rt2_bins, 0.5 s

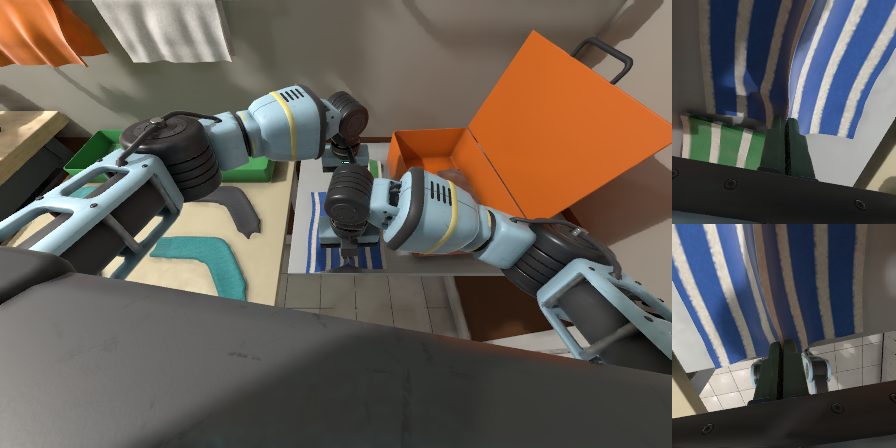R 404 21 833, 0 -3 -100, 18 -98 3, 2. L 608 58 834, 0 -1 -100, -18 98 -1, 2. Base. Head 9 57. Camera 179 11 1306, 53 9 -84, 16 -99 0

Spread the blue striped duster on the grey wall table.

0 131 112 170 121 127 128 255 131 110 170 121 128 127 255 128 128 128 128 128
